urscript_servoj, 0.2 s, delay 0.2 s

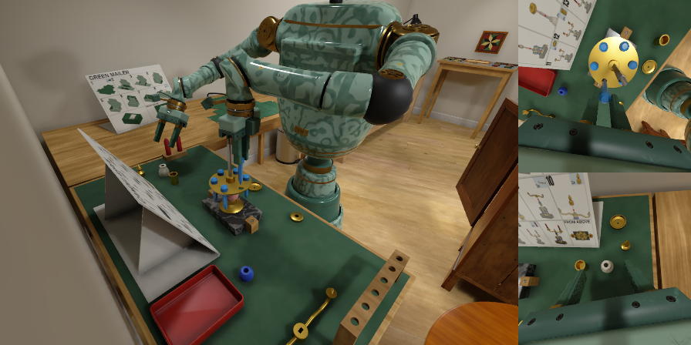R joints 22 62 -31 110 65 -63 -141, 504 -350 134, 57 15 -81, 25 -97 0, 68. L joints 86 19 -84 93 118 -115 -144, 470 51 225, 0 0 -100, -97 -26 0, 20. Torso joints 353. Base. Camera 830 487 546, -59 -60 -54, -73 69 3
servoj([0.3885, 1.0832, -0.5417, 1.9194, 1.1297, -1.0996, -2.4672]) # right
rq_move(96) # right
servoj([1.4980, 0.3371, -1.4593, 1.6308, 2.0617, -2.0013, -2.5063]) # left
rq_move(209) # left
set_torso([0.353])
set_base([0.000, 0.000, 0.0000])

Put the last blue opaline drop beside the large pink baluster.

servoj([1.4489, 0.3490, -1.4538, 1.6324, 2.0014, -1.9712, -2.5365]) # left
rq_move(255) # left
set_base([0.000, 0.000, -0.0002])
